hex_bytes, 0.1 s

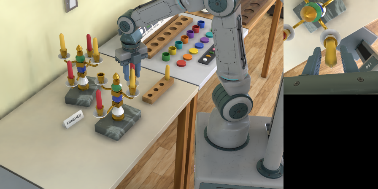R -41 878 1288, 1 100 1, 86 -1 51, 35. Base. Camera 1153, 0 60 80, 100 1 0

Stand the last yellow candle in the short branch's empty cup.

8028027A6800800800AE4800800800
